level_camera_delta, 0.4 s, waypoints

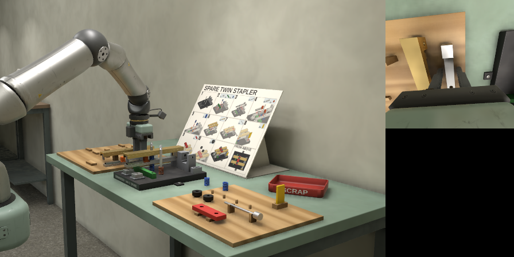R -184 349 1554, 0 100 0, 57 0 -83, 34. Base. Camera 373, 0 16 99, 100 0 0

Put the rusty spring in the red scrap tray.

R500485500500500500500
